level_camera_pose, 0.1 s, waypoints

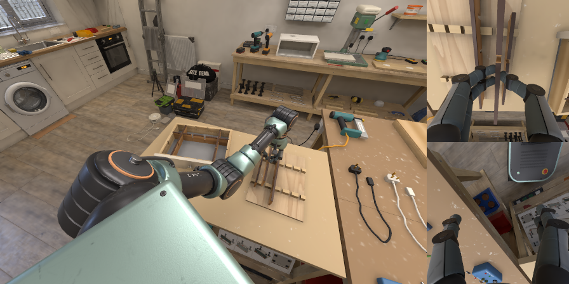R 311 661 -159, 6 100 -4, -66 7 75, 126, tips 0 -75 146, 12 74 147, -12 74 147. L 260 586 476, 1 100 1, -92 0 39, 2, tips 0 10 144, 12 -10 146, -12 -9 146. Base. Head 49 45. Camera 721, 0 71 70, 100 0 0
R578665210506600496434507575126t500500500i500500500m500500500 L565647369501600501408500539002t500500500i500500500m500500500 B500500500 E500500

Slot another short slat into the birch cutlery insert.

L560644372500600499408500539000t500481490i500516493m500515493 B500501500 E499500
